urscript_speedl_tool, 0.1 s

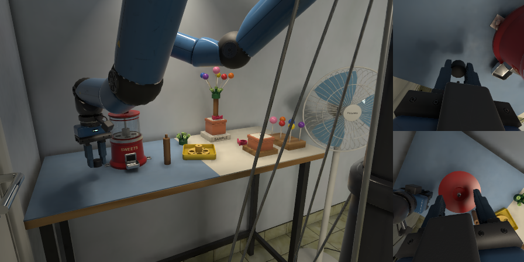R -254 125 856, -31 94 13, 39 0 92, 58. L -318 309 718, 0 100 0, 76 0 65, 28. Camera 373, 0 28 96, 100 1 0

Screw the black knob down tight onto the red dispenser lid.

speedl(in_tool([-0.164, -0.003, -0.073, -0.01, -0.06, 0.00]), a=5) # right
rq_move(8) # right
speedl(in_tool([0.008, 0.020, -0.224, -0.05, 0.04, -0.24]), a=5) # left
rq_move(203) # left
